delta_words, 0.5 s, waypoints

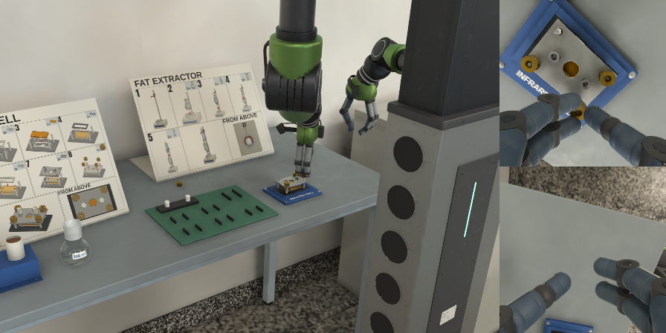R 328 539 1529, 0 100 0, 80 0 -59, 20, tips 0 -19 146, 12 18 146, -12 18 146. L 167 616 1387, -1 100 0, 31 0 95, 1, tips 0 10 145, 12 -10 147, -12 -8 146. Base. Camera 681, 1 40 92, 100 -2 0

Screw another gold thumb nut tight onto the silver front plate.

R right 0 open 1t500500500i500501500m500500500 L right 2 down 10 tipnear 1 cw 1 tipleft 2 close 1t500492497i500507497m500505498 B500500500
